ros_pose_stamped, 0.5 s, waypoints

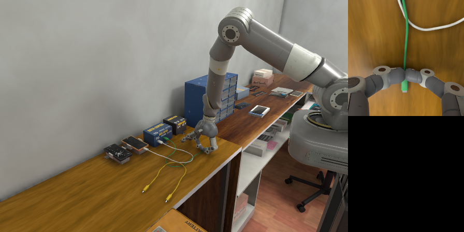R 541 -99 5, 10 7 -99, 95 -30 7, 0, tips 0 -13 158, 30 121 160, 0 7 161, -30 118 163. Base. Camera 199 854 661, 43 -80 -41, -88 -47 -1
pose: {position: {x: 0.5406, y: -0.0991, z: 0.0053}, orientation: {x: 0.805, y: 0.591, z: 0.062, w: 0.001}}
gripper: {position: 0.0000}
thumb: {thumb_x: 0.0000, thumb_y: -0.0127, thumb_z: 0.1584}
index: {index_x: 0.0303, index_y: 0.1213, index_z: 0.1596}
middle: {middle_x: 0.0000, middle_y: 0.0066, middle_z: 0.1607}
ring: {ring_x: -0.0303, ring_y: 0.1178, ring_z: 0.1630}
base: {forward: 0.0000, left: 0.0000, turn_left: 0.000}

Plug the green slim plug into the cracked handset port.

pose: {position: {x: 0.5406, y: -0.0991, z: 0.0272}, orientation: {x: 0.805, y: 0.591, z: 0.062, w: 0.001}}
gripper: {position: 0.0005}
thumb: {thumb_x: 0.0000, thumb_y: -0.0057, thumb_z: 0.1545}
index: {index_x: 0.0303, index_y: 0.1065, index_z: 0.1698}
middle: {middle_x: 0.0000, middle_y: -0.0051, middle_z: 0.1537}
ring: {ring_x: -0.0303, ring_y: 0.1108, ring_z: 0.1684}
base: {forward: 0.0002, left: 0.0000, turn_left: 0.000}
